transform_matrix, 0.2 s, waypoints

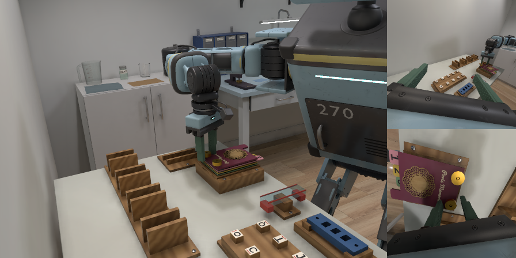R 356 -300 74, 0 0 -100, 100 8 -1, 42. L 433 293 285, 47 -87 -13, -88 -45 -17, 110. Base. Camera 964 250 451, -67 -66 -35, -68 73 -6
right matrix: -0.076 0.997 -0.005 0.356 0.997 0.076 -0.003 -0.300 -0.003 -0.005 -1.000 0.074; gripper: 0.042
left matrix: -0.086 -0.877 0.473 0.433 -0.197 -0.451 -0.871 0.293 0.977 -0.168 -0.133 0.285; gripper: 0.110
base: 0.000 0.000 0.000

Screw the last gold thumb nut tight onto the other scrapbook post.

right matrix: -0.553 0.833 -0.004 0.356 0.833 0.553 -0.005 -0.300 -0.002 -0.006 -1.000 0.074
left matrix: -0.086 -0.877 0.473 0.433 -0.197 -0.450 -0.871 0.292 0.977 -0.168 -0.134 0.285
